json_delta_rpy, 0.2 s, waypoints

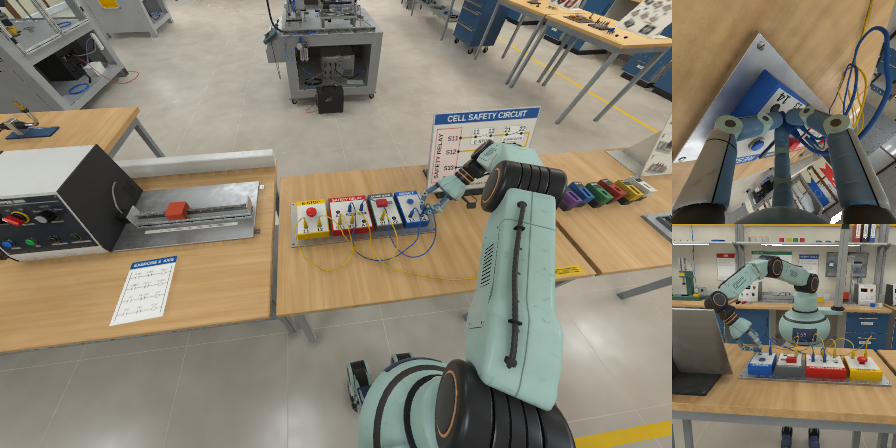R 518 -203 76, -15 62 -77, -18 75 64, 8, tips 0 -10 143, 12 4 143, -12 3 143. Base. Camera 45 200 716, 58 -8 -81, -14 -99 0

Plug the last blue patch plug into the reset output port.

{"arm": {"position": {"x": 0.0, "y": 0.0, "z": -2.0}, "grip": 0.00, "thumb": {"thumb_x": 0.0, "thumb_y": 0.4, "thumb_z": 0.1}, "index": {"index_x": -7.7, "index_y": -0.9, "index_z": -3.8}, "middle": {"middle_x": 7.9, "middle_y": -1.9, "middle_z": -3.8}}, "base": {"forward": 0.0, "left": -0.1, "turn_left": 0.0}}
